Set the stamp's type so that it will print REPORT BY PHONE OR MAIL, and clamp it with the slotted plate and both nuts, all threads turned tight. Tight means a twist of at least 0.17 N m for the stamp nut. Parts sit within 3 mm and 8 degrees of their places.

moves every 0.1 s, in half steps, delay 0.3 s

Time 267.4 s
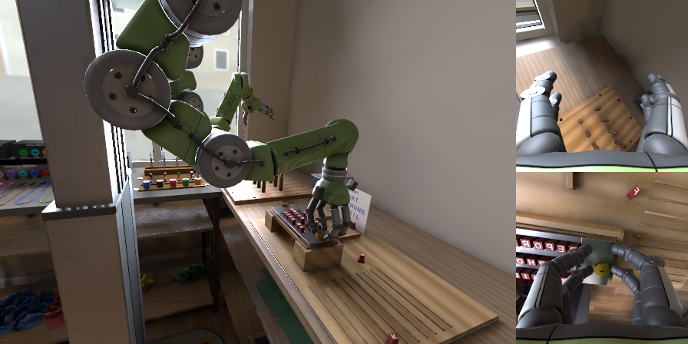C516 R551582395500600500551500414025t519480647i518521647m482521647r482479646e484526358 L503520570536562570593474475126t518574647i518426647m482426647r482574647e455535477

R501500493500534500500t500507497i500490496m500488495r500511496
R501500487500568500500t500512495i500482492m500479491r500520492
R502500483500596500500t500515493i500479489m500474487r500525488
R500498480500610500500t500510495i500485492m500475488
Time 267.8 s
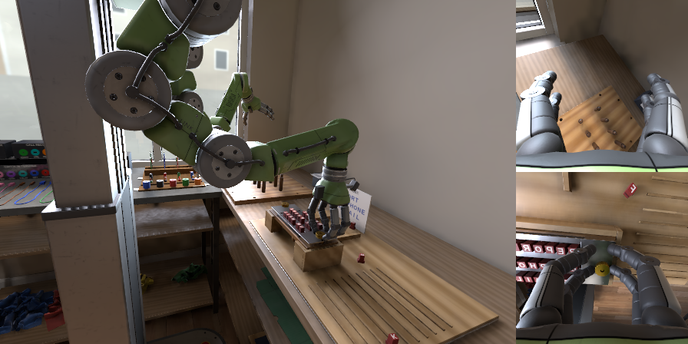C516 R551582395500600500544500410014t519485646i518515646m482519647r482481647e484526358 L503520570536562570593474475126t518574647i518426647m482426647r482574647e455535477

R495498482501612499500t500492504i500510506m500498501r500503501
R493498482500612500500t500491504i500511506m500498501
R488498483500612500500m500497501r500504501
R486500486500612500500t500497501m500495500r500506499
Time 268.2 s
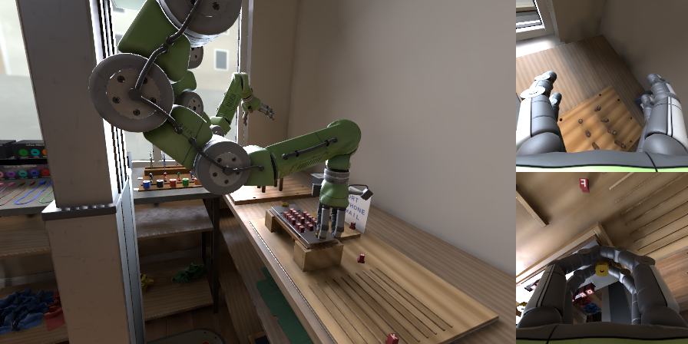C516 R551582392500600500475500403000t519493643i518504641m482517646r482482646e483529357 L503520570536562570593474475126t518574647i518426647m482426647r482574647e455535477

R484502490500612500500m500494499
R483502492501612501500m500494498r500507498
R482502496500612503500m500493498r500508498
R483500500500612503500
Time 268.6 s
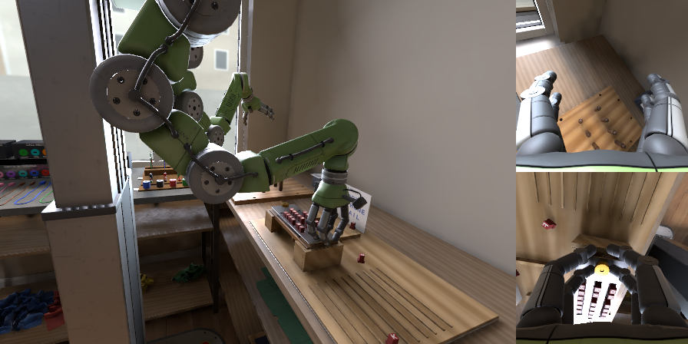C516 R549582389501600500412501453014t519485647i518515647m482518648r482481648e481533356 L503520570536562570593474475126t518574647i518426647m482426647r482574647e455535477

R483500503500614500500m500493497r500509497
R483500506500614500500m500492497
R486500509501612501500m500491497r500510497
R489500512501612501500m500490497r500510496
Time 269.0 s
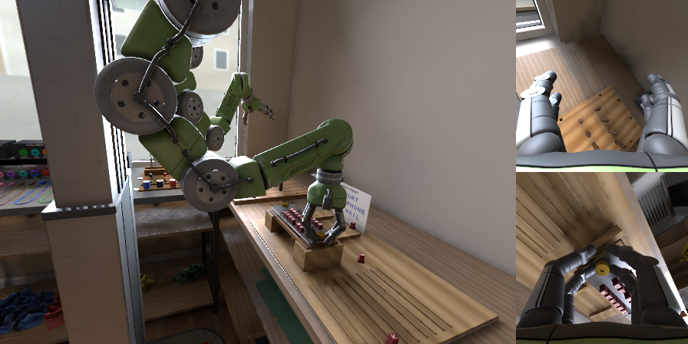C516 R546582389500600500406500534014t519485647i518515647m482518648r482482648e479536355 L503520570536562570593474475126t518574647i518426647m482426647r482574647e455535477

R490500513499604501500m500490496r500510496
R495500509499566501500m500489496r500511496
R499500501501524501500r500511496
Rm500488496r500512495
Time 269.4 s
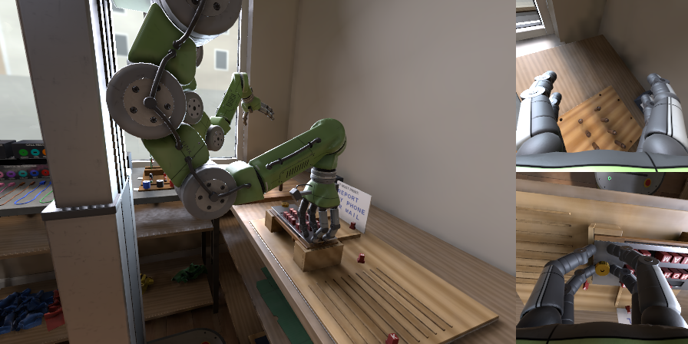C516 R543582391500600500462500592014t519485647i518515647m482518648r482482648e478540354 L503520570536562570593474475126t518574647i518426647m482426647r482574647e455535477

hold
Rt500497500i500503500m500490496r500510495
Rt500493500i500507500m500495496r500505496
R499500499500496500500t500494500r500504496
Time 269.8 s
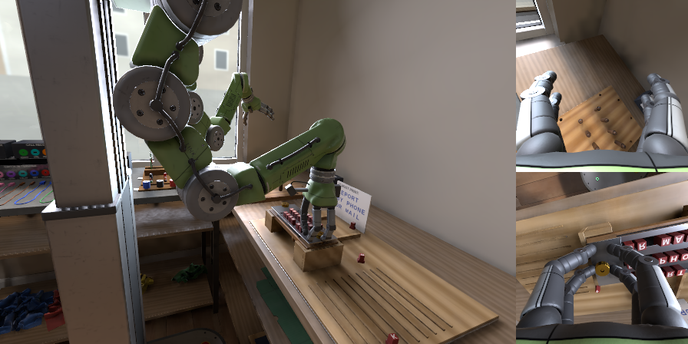C516 R543582392500600500481500598014t519485647i518515647m482518647r482482647e479541355 L503520570536562570593474475126t518574647i518426647m482426647r482574647e455535477

R500498494500480500500m500496496r500503497
R500498492501458499500i500503500m500497497
R504498487500428497500i500502500r500503498
R507498484499402499500i500501500m500498499r500502499
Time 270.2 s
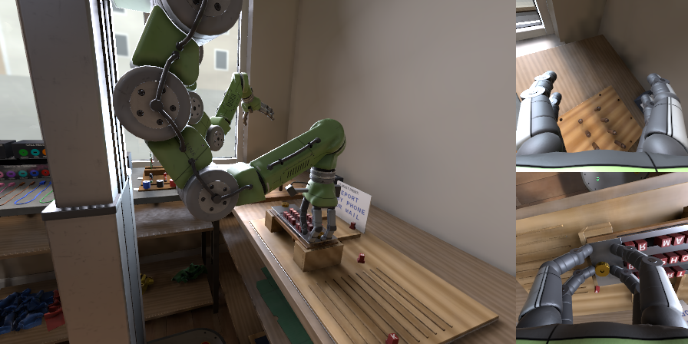C516 R543583392499600500478500597025t519479647i518520647m482518646r482481645e479541355 L503520570536562570593474475126t518574647i518426647m482426647r482574647e455535477

R511498486500390500500m500498500r500502500
R512498490500388500500m500499501r500501501
R514500491501388499500r500501501
R514500494501390499500r500500501
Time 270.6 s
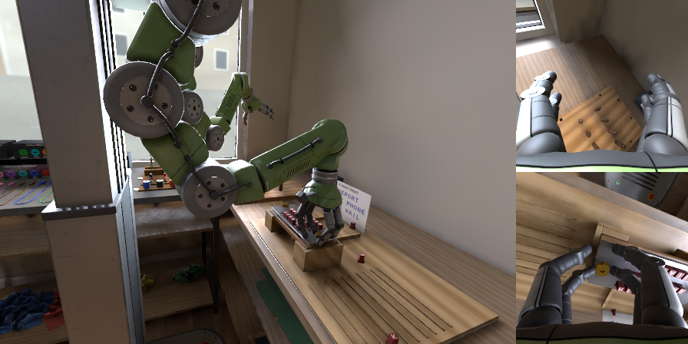C516 R544582390500600500435500576028t519478647i518522647m482519644r482481644e478539355 L503520570536562570593474475126t518574647i518426647m482426647r482574647e455535477

R516498498499390499500m500500501
R516498501499388499500r500499500
R516500504501388499500m500501501
R512500508501390499500m500501500r500499500
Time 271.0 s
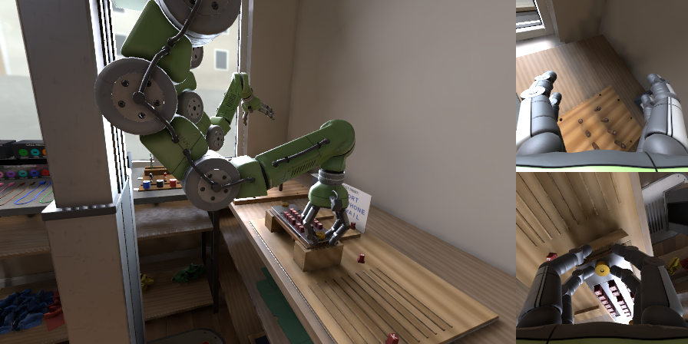C516 R547582389500600500400500494028t519478647i518522647m482519646r482480646e479536355 L503520570536562570593474475126t518574647i518426647m482426647r482574647e455535477

R510498510500390497500m500502500r500498501
R507498513499388499500
R505498515500388500500
R502498516500388500500
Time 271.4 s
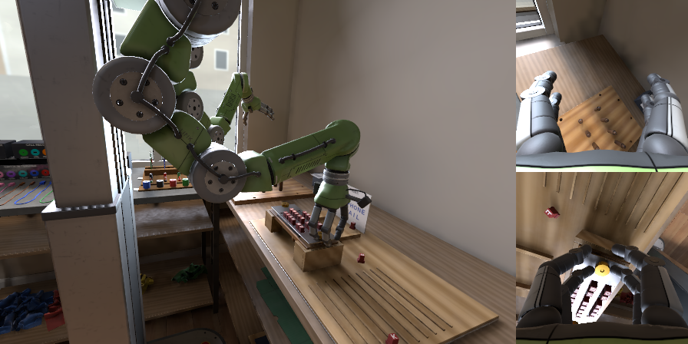C516 R550583390500600500437500422028t519478647i518522647m482520646r482479646e482532356 L503520570536562570593474475126t518574647i518426647m482426647r482574647e455535477

R497500514501390499500
R493500513501398499500
R493498507500434500500
hold
